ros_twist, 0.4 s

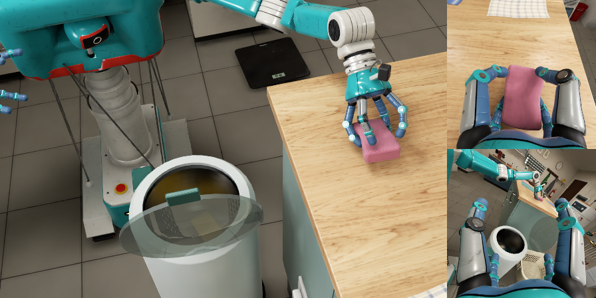R 398 -119 983, 17 98 -12, 95 -20 -25, 126, tips 0 -73 123, 72 0 123, 0 72 123, -72 0 123. L 718 581 949, 79 5 -61, 48 -65 58, 63, tips 0 38 123, 37 0 122, 0 -39 123, -39 0 123. Camera 1293 242 1702, -64 5 -77, 18 98 -9

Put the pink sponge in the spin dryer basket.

right_twist: {linear: {x: 0.000, y: 0.000, z: 0.000}, angular: {x: 0.00, y: 0.00, z: 0.00}}
right_gripper: {position: 0.126}
right_thumb: {thumb_x: 0.000, thumb_y: 0.000, thumb_z: 0.000}
right_index: {index_x: 0.000, index_y: 0.000, index_z: 0.000}
right_middle: {middle_x: 0.000, middle_y: 0.000, middle_z: 0.000}
right_ring: {ring_x: 0.000, ring_y: 0.000, ring_z: 0.000}
left_twist: {linear: {x: -0.059, y: -0.092, z: 0.124}, angular: {x: 0.37, y: 0.12, z: -0.34}}
left_gripper: {position: 0.044}
left_thumb: {thumb_x: 0.000, thumb_y: 0.006, thumb_z: 0.003}
left_index: {index_x: 0.019, index_y: 0.000, index_z: 0.006}
left_middle: {middle_x: 0.000, middle_y: -0.017, middle_z: 0.006}
left_ring: {ring_x: -0.019, ring_y: 0.000, ring_z: 0.007}
